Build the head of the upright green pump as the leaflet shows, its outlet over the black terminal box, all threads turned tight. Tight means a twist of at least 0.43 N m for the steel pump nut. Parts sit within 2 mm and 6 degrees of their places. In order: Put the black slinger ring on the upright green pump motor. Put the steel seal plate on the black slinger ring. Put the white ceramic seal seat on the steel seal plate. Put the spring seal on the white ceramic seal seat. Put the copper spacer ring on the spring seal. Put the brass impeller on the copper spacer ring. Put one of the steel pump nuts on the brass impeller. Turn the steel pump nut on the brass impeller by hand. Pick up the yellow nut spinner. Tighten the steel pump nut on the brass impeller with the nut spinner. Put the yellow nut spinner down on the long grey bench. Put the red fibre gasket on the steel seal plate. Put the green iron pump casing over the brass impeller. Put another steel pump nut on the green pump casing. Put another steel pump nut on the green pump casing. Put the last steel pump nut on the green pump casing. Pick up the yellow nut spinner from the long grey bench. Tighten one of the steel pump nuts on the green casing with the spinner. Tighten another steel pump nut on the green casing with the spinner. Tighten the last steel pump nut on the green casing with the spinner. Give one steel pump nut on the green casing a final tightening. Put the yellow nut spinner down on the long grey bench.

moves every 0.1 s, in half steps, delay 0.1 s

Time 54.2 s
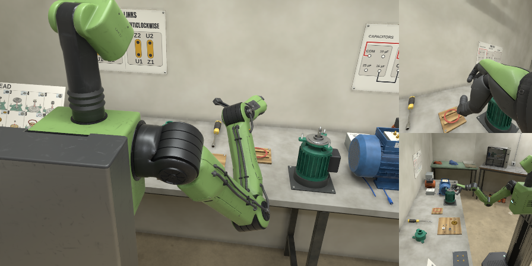C527 R541629533502571570572450549023t516520606i517574607m506544574r490540566e532658433

R499498502500500500500 B500500550
B500500555
R497500501 B500500560
B500500564
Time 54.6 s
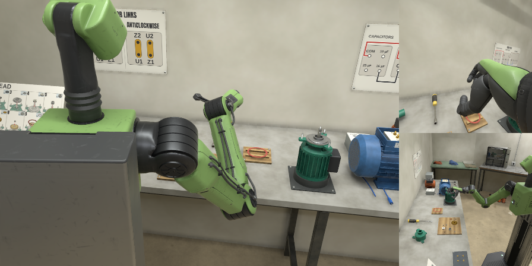C527 R516629547490571570563450560023t516520606i517574607m506544574r490540566e522658449

B500500569
B500500572
B500500576
B500500579
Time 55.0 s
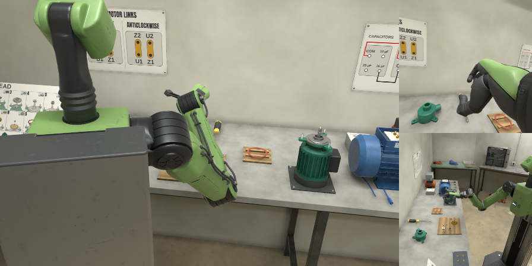C527 R487629558478571567552451570023t516520606i517574607m506544574r490540566e512658461

B500500582
B500500584
R498498499 B500500586
B500500588
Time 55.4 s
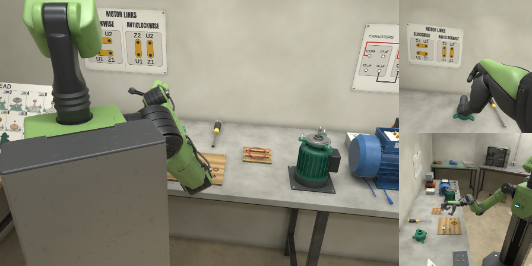C527 R441629563461571558531451581023t516520606i517574607m506544574r490540566e487658478

R498500499 B500500589
R498500499 B500500589
B500500589
B500500589
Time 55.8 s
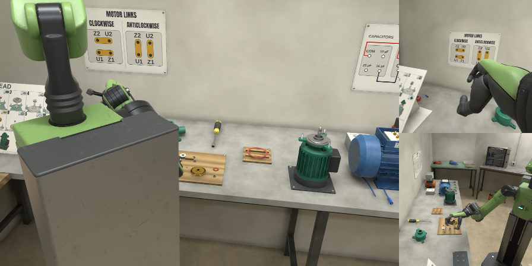C527 R401629558449571548512451586023t516520606i517574607m506544574r490540566e469658485

B500500589
B500500588
B500500585
B500500583
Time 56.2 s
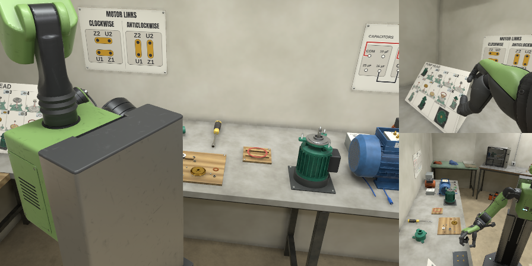C527 R359629542438571533490451586023t516520606i517574607m506544574r490540566e444658489

B500500581
B500500578
B500500574
B500500570
